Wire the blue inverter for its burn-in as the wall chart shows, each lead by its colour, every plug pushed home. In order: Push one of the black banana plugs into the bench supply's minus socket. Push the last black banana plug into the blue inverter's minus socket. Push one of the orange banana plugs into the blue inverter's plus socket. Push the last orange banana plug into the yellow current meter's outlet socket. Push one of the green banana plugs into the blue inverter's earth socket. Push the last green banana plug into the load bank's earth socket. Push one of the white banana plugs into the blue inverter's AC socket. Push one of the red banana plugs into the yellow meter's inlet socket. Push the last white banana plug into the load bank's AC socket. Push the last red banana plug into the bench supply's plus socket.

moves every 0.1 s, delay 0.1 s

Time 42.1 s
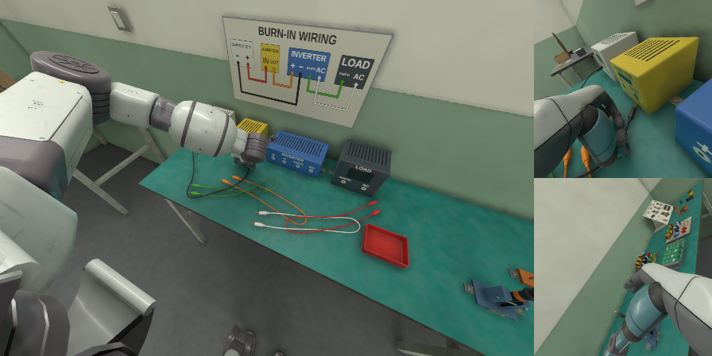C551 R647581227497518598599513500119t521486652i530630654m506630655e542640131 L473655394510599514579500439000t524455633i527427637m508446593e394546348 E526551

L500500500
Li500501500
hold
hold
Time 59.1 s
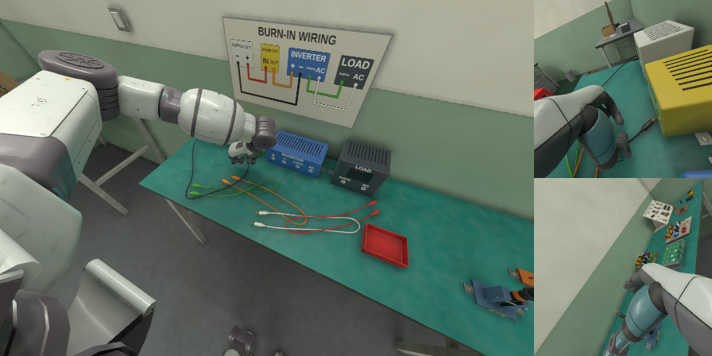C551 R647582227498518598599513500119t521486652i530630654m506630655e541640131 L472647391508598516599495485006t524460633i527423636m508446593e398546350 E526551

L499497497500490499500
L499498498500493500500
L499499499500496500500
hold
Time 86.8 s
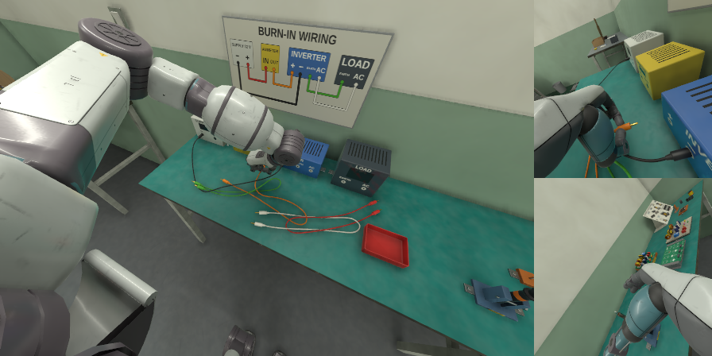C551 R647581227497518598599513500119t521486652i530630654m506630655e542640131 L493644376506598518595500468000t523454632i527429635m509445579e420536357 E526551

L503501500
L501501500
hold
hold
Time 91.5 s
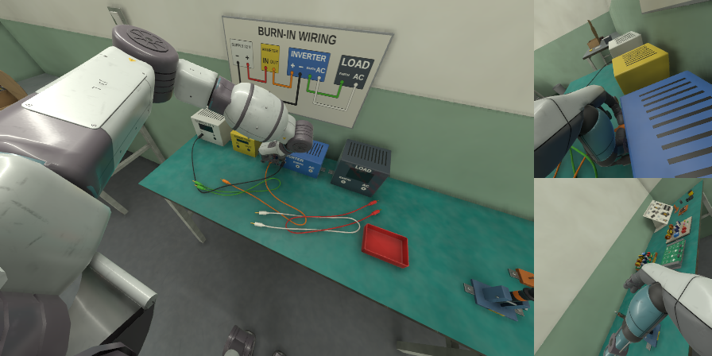C551 R647581227497518598599513500119t521486652i530630654m506630655e542640131 L503648393504599514595500469000t524453633i530427636m509445579e432539359 E526551

hold
Lt499501499i499500499
Lt500503499i499498499
Lt500504500
Lt500504500
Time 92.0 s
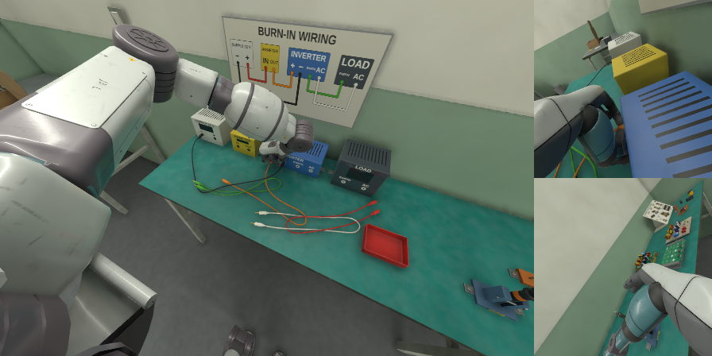C551 R647581227497518598599513500119t521486652i530630654m506630655e542640131 L503648393504599514595500469000t523454632i526425636m509445579e432538359 E526551

hold
Lt499504501i500501500
hold
L501500499
L500495498
L499490496
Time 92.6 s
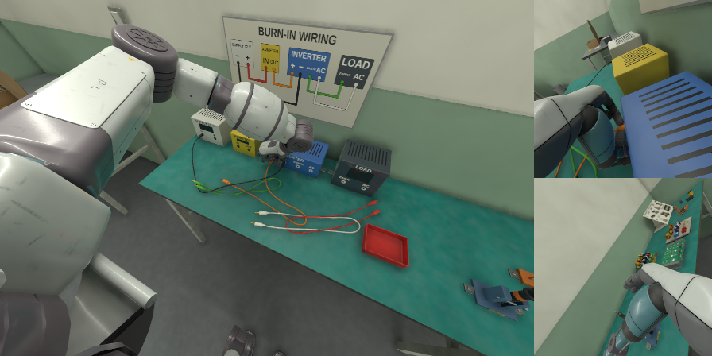C551 R647581227498518598599513500119t521486652i530630654m506630655e542640131 L503648393504599514595500469002t523457632i526424635m509445579e432538359 E526551

L497486493500497500500m500500502
L495485490500494500500t501500500m500501507
L493486487500490500500m500502509
L491488485500486500500t502501500i500499500m500501509
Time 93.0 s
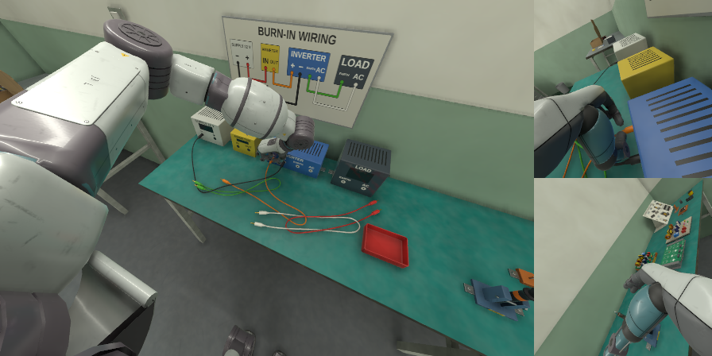C551 R647581227497518598599513500119t521486652i530630654m506630655e541640131 L502643390504599514596500473004t522459633i526424635m509445581e429536359 E526551

L487491484500482500500t501501501m500500507
L484493485500481500500m500499505e494500499
L481496486500480501500i500499500
L479496488500480501500t500501500
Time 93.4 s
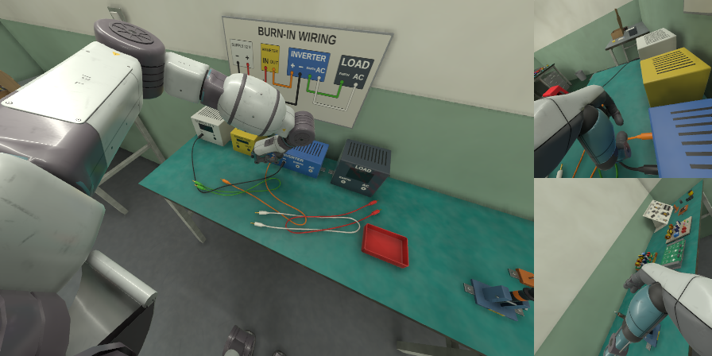C551 R647581227497518598599513500119t521486652i530630654m506630655e541640131 L496638384501599515600500496005t524460633i526423635m509446591e426536359 E526551

L477498489500480500500m500500501
L477498490500481500500
L476499491499481500500
L477500491499481500500
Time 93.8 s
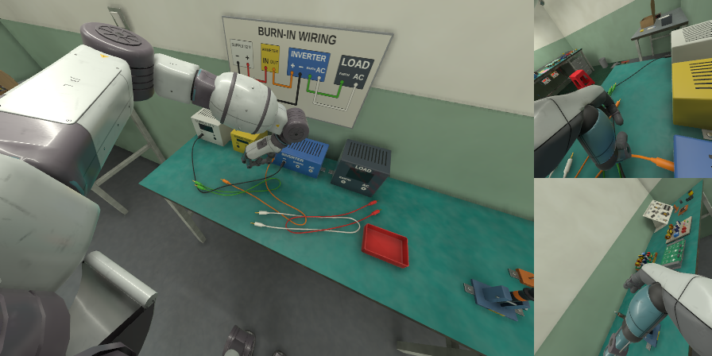C551 R647581227497518598599513500119t521486652i530630654m506630655e541640131 L487637379496599516597500524006t524461633i526423635m509446592e419537357 E526551

L477501492500480501500
L477502492500481501500
L477504491500481500500e481502494
L478506491500481500500
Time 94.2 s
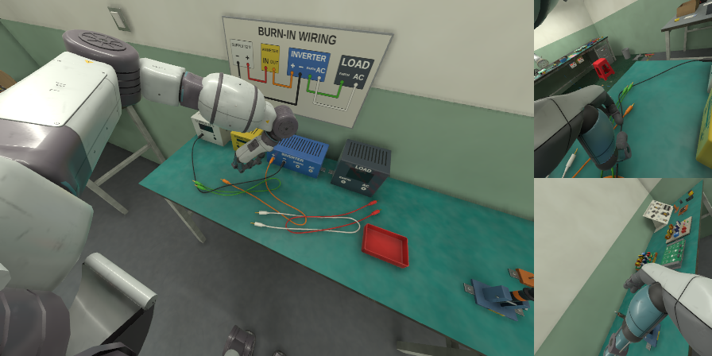C551 R647581227497518598599513500119t521486652i530630654m506630655e541640131 L477637375492599514587500550006t524461633i526423635m509446593e411539355 E526551

L479509491500480500500
L480512491499480500500
L481513492500481500500
L483513492500482501500
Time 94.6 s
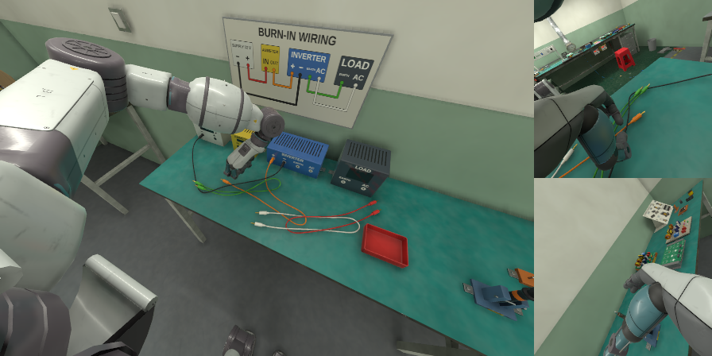C551 R648582227497518598599513500119t521486652i530630654m506630655e541641131 L469641371488599512569500572006t524461633i526423635m509446593e403542353 E526551

L486513492500484501500
L488512494500486500500
L490512495500491499500
L491511495500495500500
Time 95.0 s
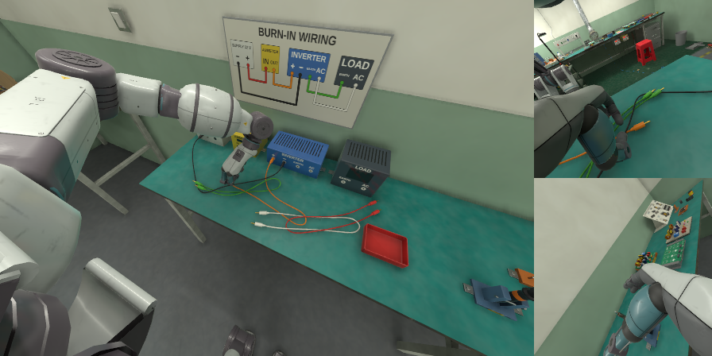C551 R648582227497518598599513500119t521486652i530630654m506630655e541641131 L462647368485598509550500587006t524461633i526423635m509446593e397545350 E526551

L494508496
L497504498
hold
hold
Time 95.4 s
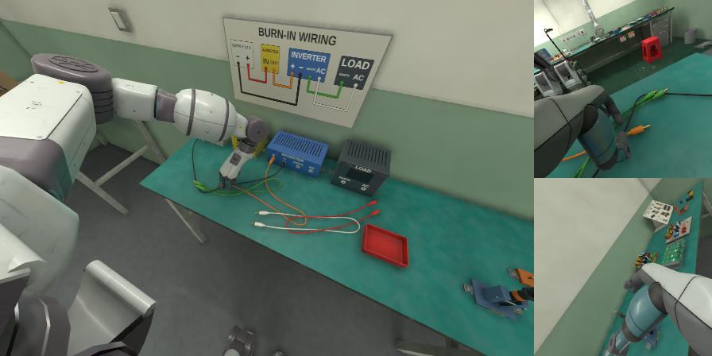C551 R648582227497518598599513500119t521486652i530630654m506630655e541641131 L460650366484598508546500589006t524461633i526423635m509446593e394547349 E526551

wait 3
L496503502
L492506504500499499500e497499499
L490510506
L490512507500499499500
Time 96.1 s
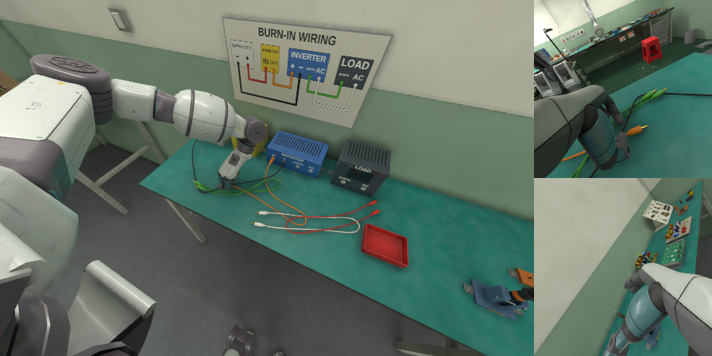C551 R647582227497518598599513500119t521486652i530630654m506630655e541641131 L458651367484598508546500589006t524461633i526423635m509446593e393547348 E526551

L492512505
L495511503
L498508501
L499506500
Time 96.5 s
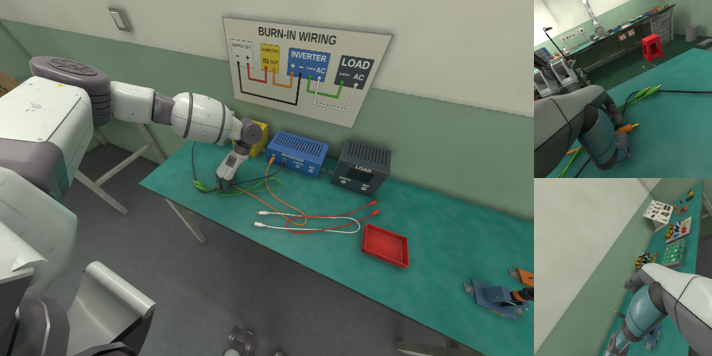C551 R647581227498518598599513500119t521486652i530630654m506630655e541640131 L455656369485599508545500589006t524461633i526423635m509446593e393548348 E526551

L500504500500500500500
hold
Li499499502
hold
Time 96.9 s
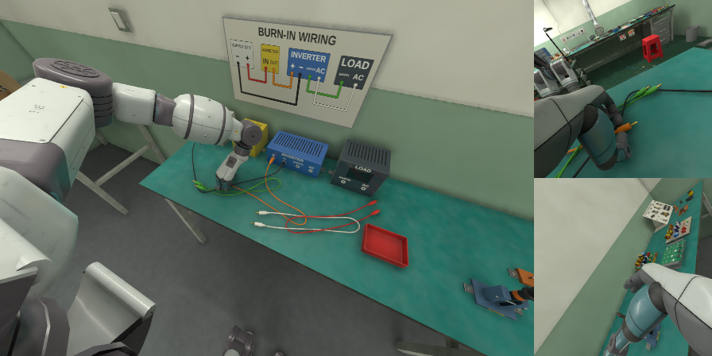C551 R647582227497518598599513500119t521486652i530630654m506630655e541640131 L454657369485599507545500589006t524461633i527424634m509446593e393549348 E526551

Lt500498500
Lt500495500i500503501
hold
Lt501496500i500499501
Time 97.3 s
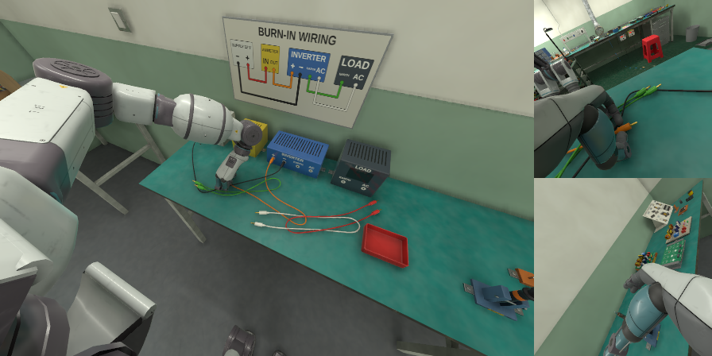C551 R647582227498518598599513500119t521486652i530630654m506630655e541640131 L454656369485599507545500589004t524459633i527424634m509446593e393549348 E526551

Lt500500499i500501500
Lt501494496i501507497m500500498
Lt502486493i503515494m500501496
Lt503481490i504520490
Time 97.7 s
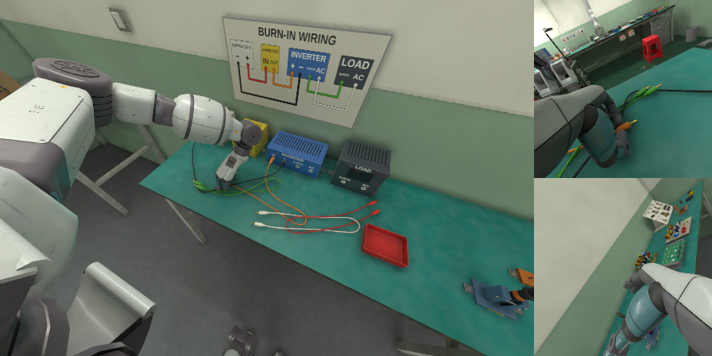C551 R647582227498518598599513500119t521486652i530630654m506630655e541640131 L454656369485599507545501589000t524456632i527424634m509446592e393549348 E526551

Lt502484492i503518491m500500496
Lt503483491i503519490m500500496
Li504520490m500500496
Lm500500496
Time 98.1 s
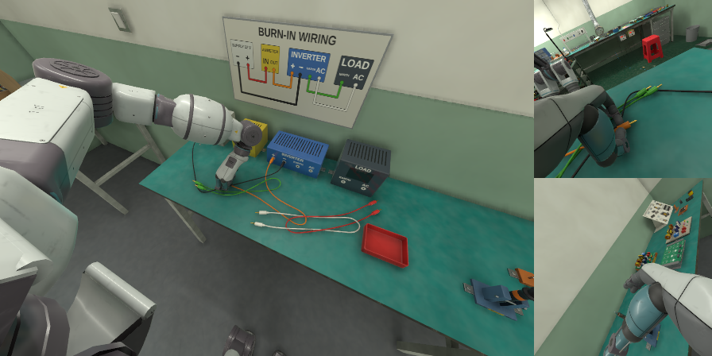C551 R647582227497518598599513500119t521486652i530630654m506630655e541640131 L454657369485599507545500589000t524452631i527426634m509446587e393549348 E526551

Lt503482490m500500496
L500499502
L501495502i504521489m500500496
L501491502500502500500
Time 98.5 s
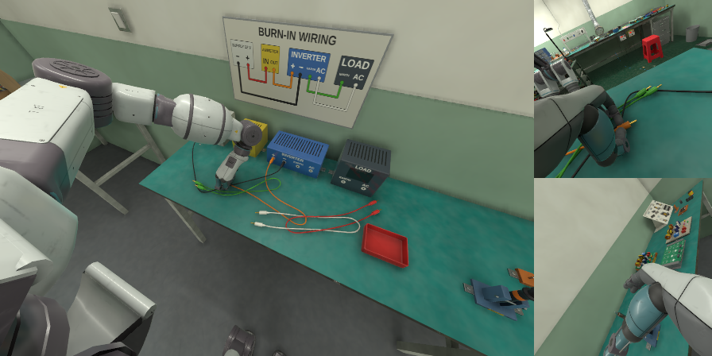C551 R647581227497518598599513500119t521486652i530630654m506630655e542640131 L454656369485599507545500589000t524452632i527426635m509446582e393549348 E526551

L500487501500506500500
L500486500500510500500t503480489i504521488m500498499
L501487501501514500500
L502487503501517501500
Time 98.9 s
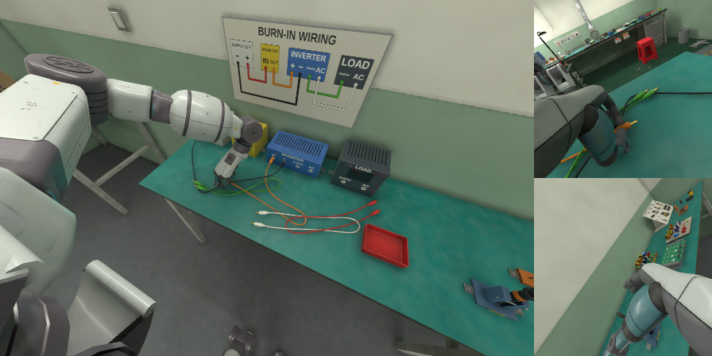C551 R647581227497518598599513500119t521486652i530630654m506630655e541640131 L454652369486599508552500586000t524453632i527427635m509446579e392547348 E526551

L502487504500519501500e505489503
L503488505500520501500
L504488506500520500500
L504489508500520500500
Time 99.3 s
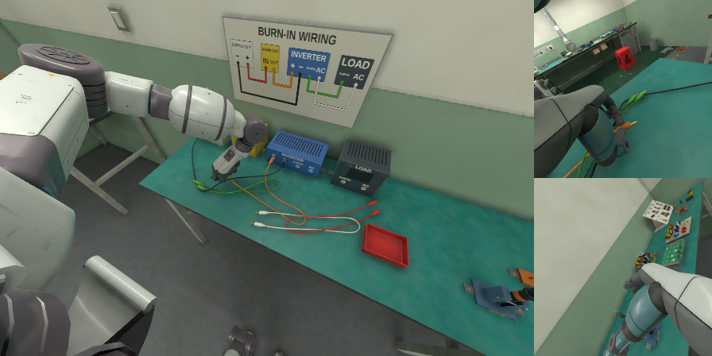C551 R647581227498518598599513500119t521486652i530630654m506630655e541640131 L455646371488598513573500569000t524453633i527427636m509444579e393542348 E526551

L504489509501520500500
L505492510501519501500
L505493511501519501500
L506495512501520500500e503491501
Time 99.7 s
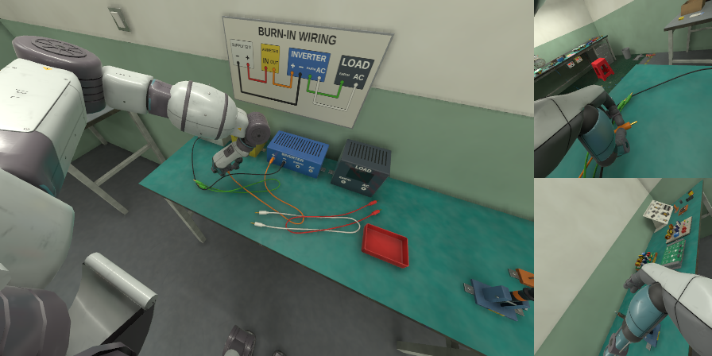C551 R647581227498518598599513500119t521486652i530630654m506630655e542640131 L457642375492598516589500545000t524453633i527427636m509444579e394540349 E526551

L506497512500520500500
L506499512500520500500
L506501512501520500500
L506502513501520500500
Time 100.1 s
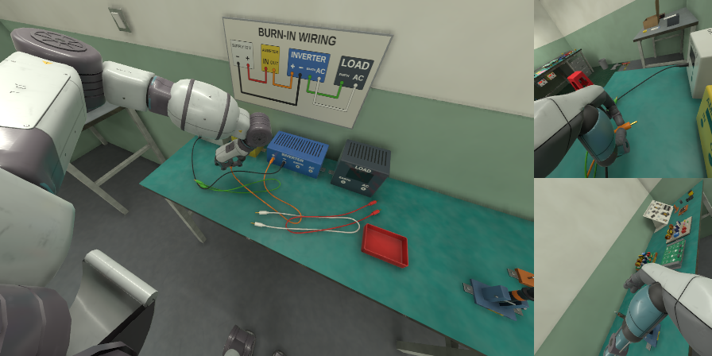C551 R648582227498518598599513500119t521486652i530630654m506630655e541641131 L460641380497598517598500518000t524453633i527427636m509444579e395537349 E526551

L506503513501520500500
L505505512501519500500
L504505511501519500500e495495498
L504505510501517499500
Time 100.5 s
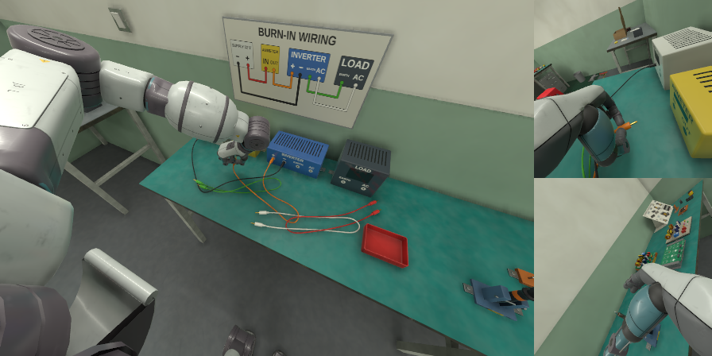C551 R648582227497518598599513500119t521486652i530630654m506630655e541641131 L463642385502598518599500489000t524453633i527427636m509444579e394536349 E526551

L504504508501514499500
L503504506500511499500
L502504505500508500500
L502503504
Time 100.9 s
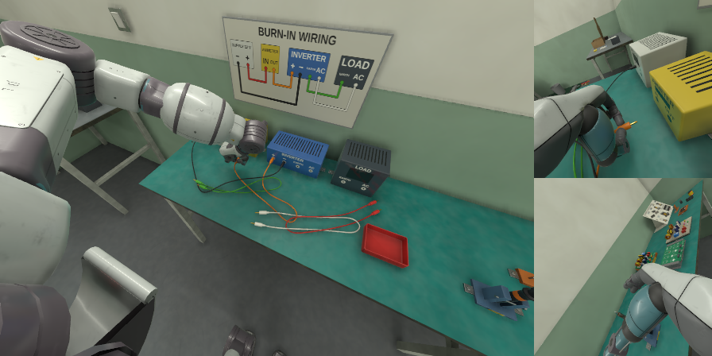C551 R647582227497518598599513500119t521486652i530630654m506630655e541640131 L464644389506598518595500469000t524453633i527427636m509444579e393535348 E526551

L502502503
hold
hold
L499500500
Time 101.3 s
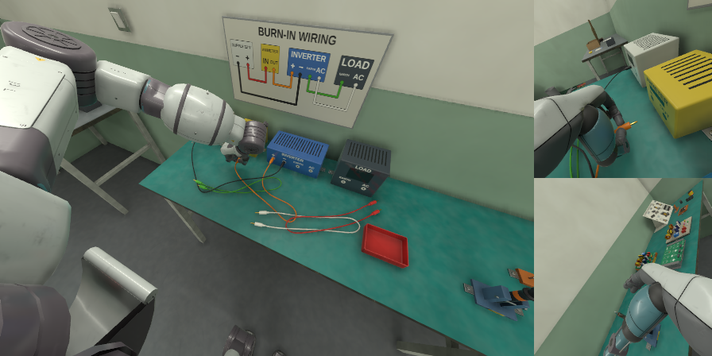C551 R647582227498518598599513500119t521486652i530630654m506630655e541640131 L465645390507598518594500465000t524453633i527427636m509444579e393535348 E526551

hold
hold
hold
L502502505500502500500
L505504510499503500500
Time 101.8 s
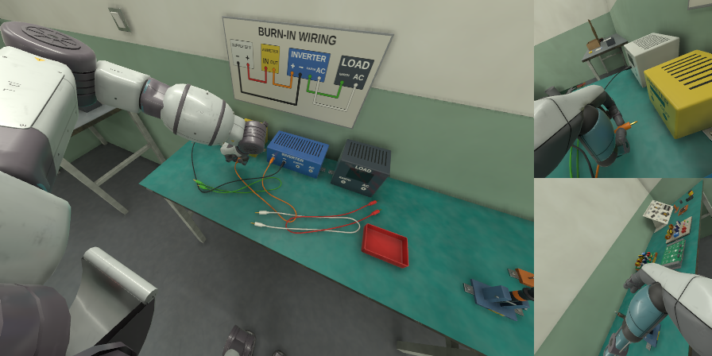C551 R647582227498518598599513500119t521486652i530630654m506630655e541640131 L465645390507598518594500466000t524453633i527427636m509444579e393535348 E526551

L508506515499504500500e506505503
L510506518498505501500e506512503
L509505519
L508504517499502500500
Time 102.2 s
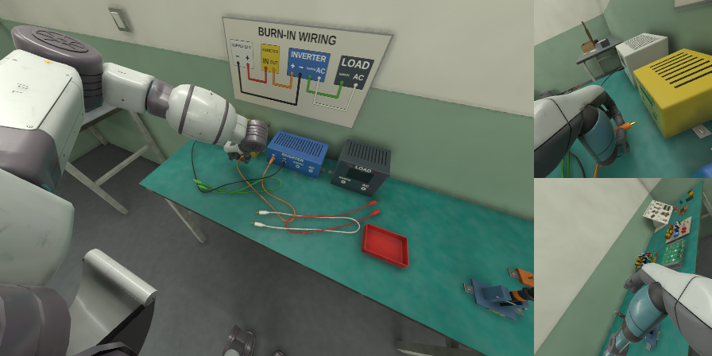C551 R647582227498518598599513500119t521486652i530630654m506630655e541640131 L468647396507599515592500460000t524453633i527427636m509444579e395538349 E526551

L506501514
L504500509501501500500
L503500507
L503500505
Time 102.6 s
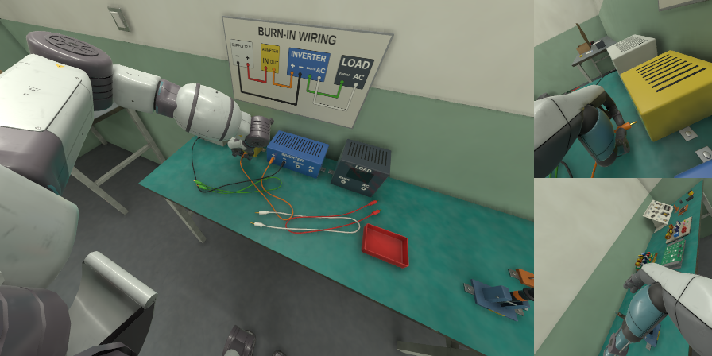C551 R647581227498518598599513500119t521486652i530630654m506630655e541640131 L470648402507599514591500459000t524453633i527427636m509444579e398539351 E526551

L503500505
L502500504
L501500504
L501500503
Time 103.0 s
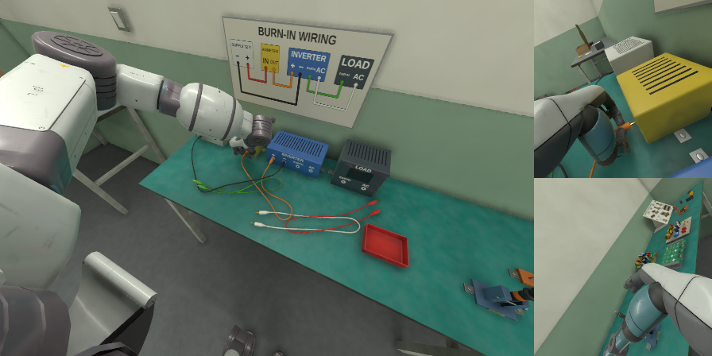C551 R647581227498518598599513500119t521486652i530630654m506630655e541640131 L472648404507599515591500458000t524453633i527427636m509444579e400539351 E526551

L501500502
hold
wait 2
L501500502
L503500504
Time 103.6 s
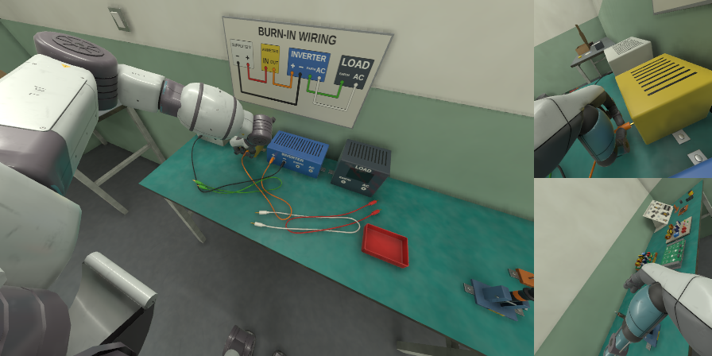C551 R647581227498518598599513500119t521486652i530630654m506630655e541640131 L472648405507599515591500459000t524453633i527427636m509444579e400539352 E526551

L504500505
L505500505
L505500505
L505500505
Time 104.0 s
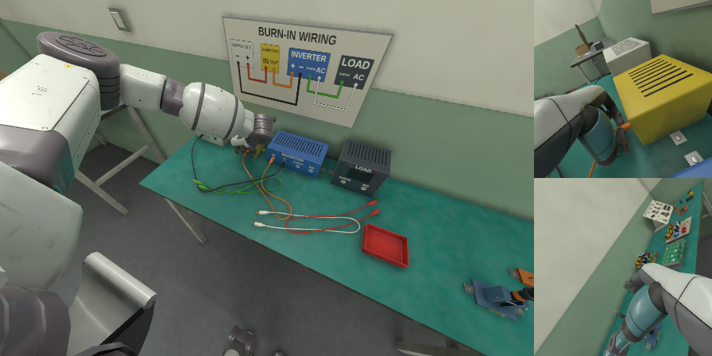C551 R647581227498518598599513500119t521486652i530630654m506630655e542640131 L473648406507599515591500459000t524453633i527427636m509444579e402540352 E526551

L505500505
L506500506
L506500506
L506500505
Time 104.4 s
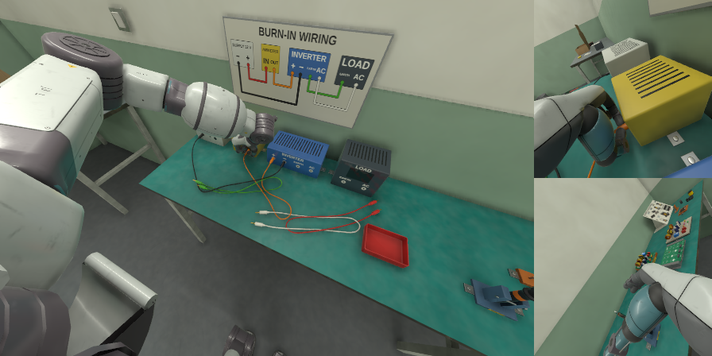C551 R647581227498518598599513500119t521486652i530630654m506630655e542640131 L474648407507599515591500459000t524452633i527427636m509444579e403540353 E526551

hold
hold
hold
L505499505
hold
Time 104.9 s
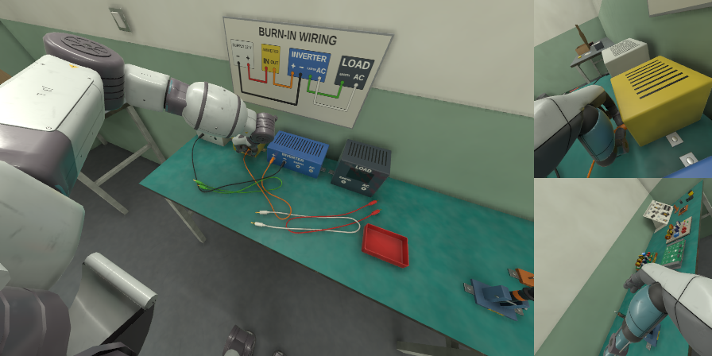C551 R648581227498518598599513500119t521486652i530630654m506630655e542640131 L474648408507599515591500459000t523452633i527427636m509444579e404540353 E526551

L503499502
L501499499t503485491i503517490
L501499499t501495497i501506497
Lt499500500i501500500
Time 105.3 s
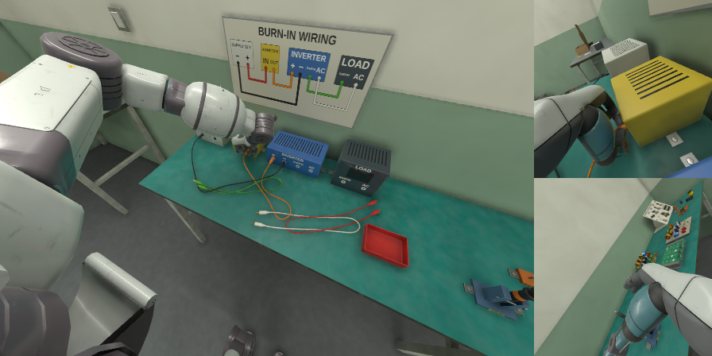C551 R647581227498518598599513500119t521486652i530630654m506630655e542640131 L473648407507599515591500459000t523452633i527427636m509444579e402540352 E526551

Lt499501500i500499500
hold
L501501500t500502500i500500499
Lt500504500i500498499
Li500497499
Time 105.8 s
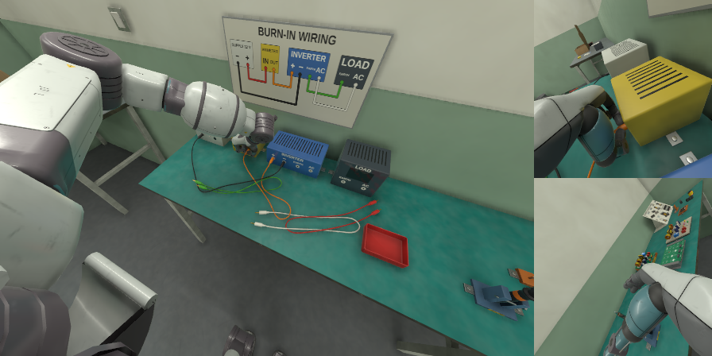C551 R647581227498518598599513500119t521486652i530630654m506630655e541640131 L474648407507599515591500459000t523453633i527425636m509444579e402540352 E526551

hold
hold
Lt501502500i500501500m500501505
Li500502500m500502509
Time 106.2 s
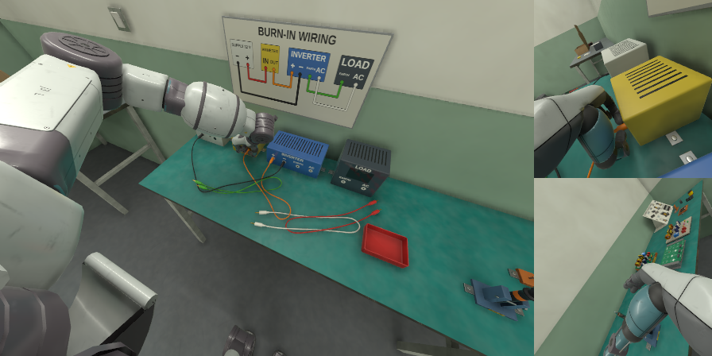C551 R647581227498518598599513500119t521486652i530630654m506630655e541640131 L474648407507599515591500458004t523457633i526422635m509444579e402540352 E526551

L500499499m500502509
L499494498m500500507
L498488497m500499505
L497484493500497500500
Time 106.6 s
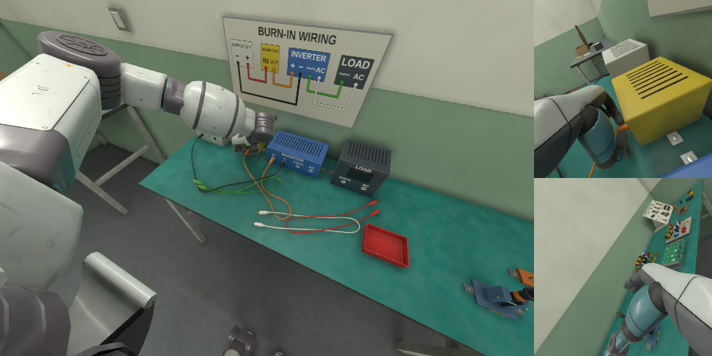C551 R647581227497518598599513500119t521486652i530630654m506630655e541640131 L473646406507599515591500458003t523458633i527424635m509446589e402539352 E526551

L495485489499494500500t501501501
L493487485499489500500m500500501
L491489484500484500500t501502500i500499500m500500501e498495499
L488491482500481500500
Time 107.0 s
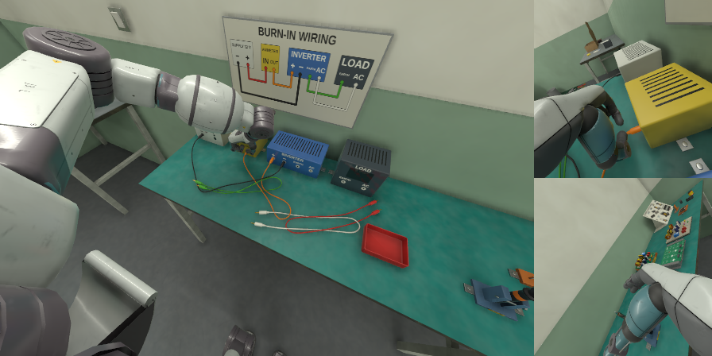C551 R647581227497518598599513500119t521486652i530630654m506630655e541640131 L471640402506599515595499469004t524459633i527424635m509445592e399537351 E526551

L485493482500480501500t500501500
L482496481499480501500
L481497482499480500500
L480498484499480500500
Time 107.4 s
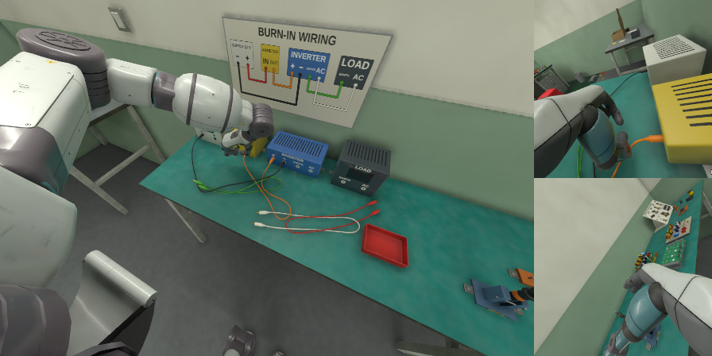C551 R647582227497518598599513500119t521486652i530630654m506630655e541641131 L465638394501599517600500497006t524460633i527423635m509445593e397538350 E526551

L480499484500479501500
L480500484500479501500
L480500484499480500500e487501494
L479500485499480500500e488500494
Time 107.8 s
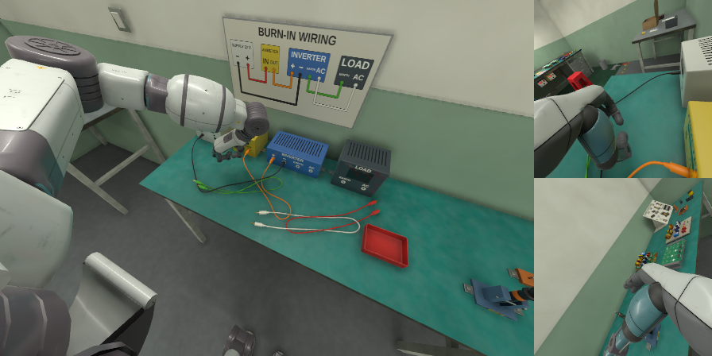C551 R647582227497518598599513500119t521486652i530630654m506630655e541641131 L456637387496599517596500526006t524460633i527423635m509445593e392539348 E526551

L479500485499480500500
L479501485499479500500
L479503484500479500500
L480504485500480500500
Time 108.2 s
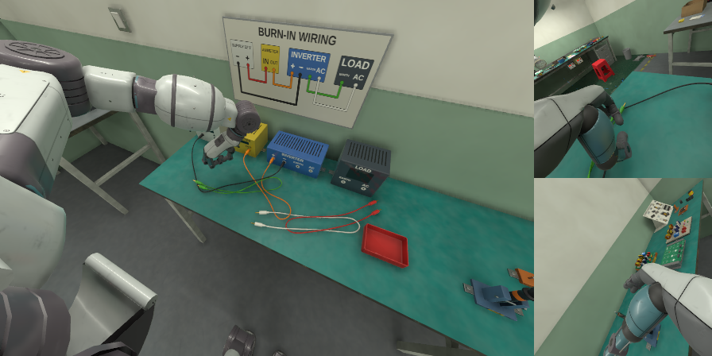C551 R647582227497518598599513500119t521486652i530630654m506630655e541641131 L447637380492599514585499553006t524460633i527423635m509445593e386540345 E526551

L481506485499480500500
L481509485499480500500
L481511485500480500500
L482513486500480500500
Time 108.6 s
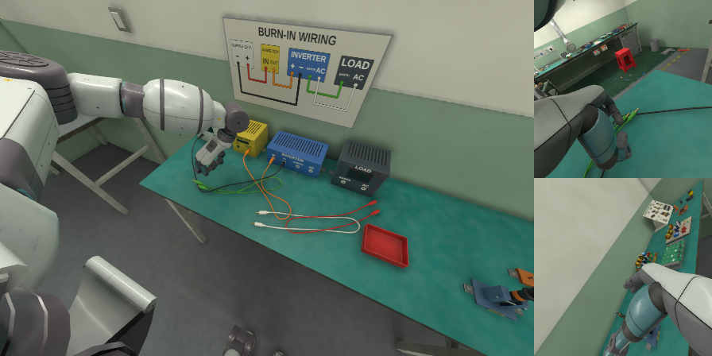C551 R647582227497518598599513500119t521486652i530630654m506630655e541640131 L439640374488599512566499575006t524460633i527423635m509445593e379543340 E526551

L485514487499481500500e487503491
L487513489499483500500e490501493
L490513491500486500500
L491512492500491500500
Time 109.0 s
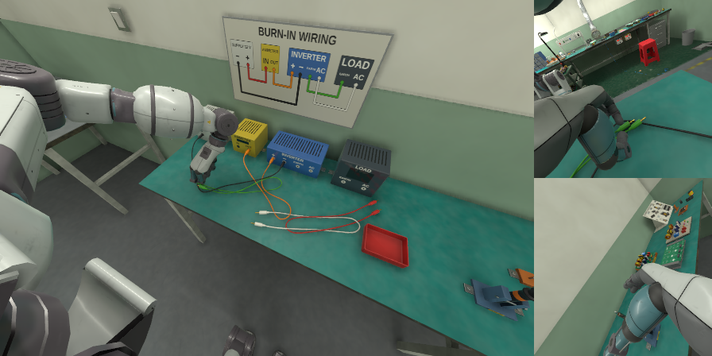C551 R647582227497518598599513500119t521486652i530630654m506630655e541640131 L434645369485599508546500589006t524460633i527423635m509445593e374544337 E526551

L492512493500495500500
L494508495
L497504497
L499501499
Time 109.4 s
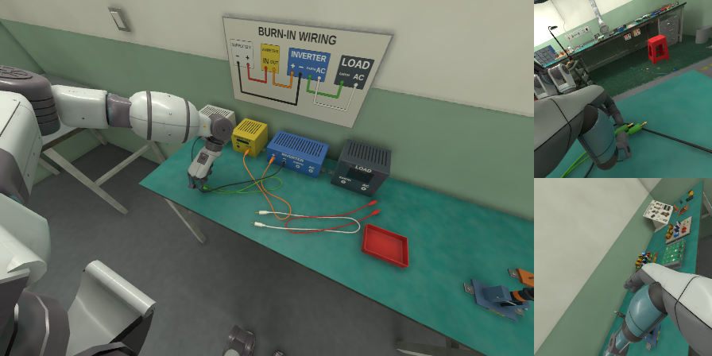C551 R647581227497518598599513500119t521486652i530630654m506630655e542640131 L430650366484598507537499593006t524460633i527423635m509445593e371546334 E526551

hold
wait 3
L496501501499501500500
L492501503499502500500
L487502504500502500500
